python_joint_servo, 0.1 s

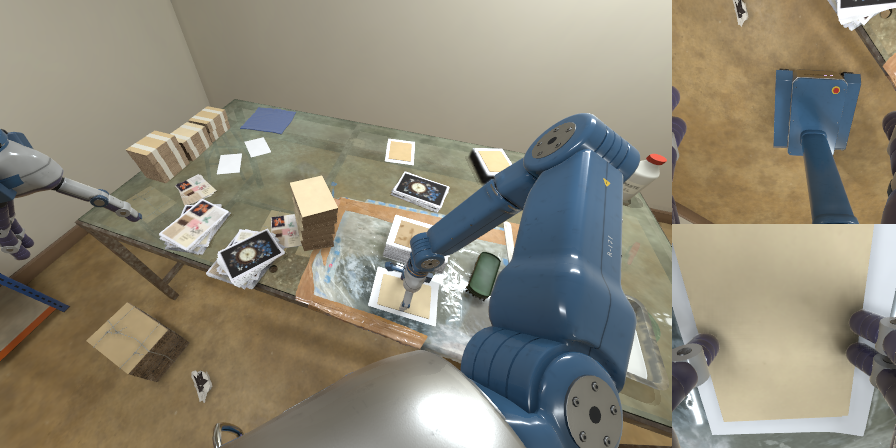R joints 121 54 120 -113 -26 108, 355 -379 18, 1 0 -100, 74 -68 0, 84, tips 0 -52 145, 12 49 146, -12 50 146. L joints 160 0 89 0 -70 90, 546 225 447, 0 0 -100, 0 -100 0, 126, tips 0 75 145, 12 -74 147, -12 -74 147. Torso joints 771. Camera 148 -33 768, 57 -28 -78, -43 -90 1
right.servo_j([2.120, 0.938, 2.086, -1.964, -0.452, 1.880])
right.gripper.move(0.084)
right.move_thumb(0.000, -0.052, 0.145)
right.move_index(0.012, 0.049, 0.146)
right.move_middle(-0.012, 0.050, 0.146)
left.servo_j([2.788, 0.000, 1.547, 0.000, -1.225, 1.571])
left.gripper.move(0.126)
left.move_thumb(0.000, 0.075, 0.145)
left.move_index(0.012, -0.074, 0.147)
left.move_middle(-0.012, -0.074, 0.147)
torso.move(0.771)

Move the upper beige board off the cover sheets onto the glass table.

right.servo_j([2.114, 0.933, 2.080, -1.954, -0.444, 1.872])
right.gripper.move(0.070)
right.move_thumb(0.000, -0.026, 0.143)
right.move_index(0.012, 0.029, 0.145)
right.move_middle(-0.012, 0.029, 0.145)
left.servo_j([2.786, -0.002, 1.543, 0.002, -1.226, 1.571])
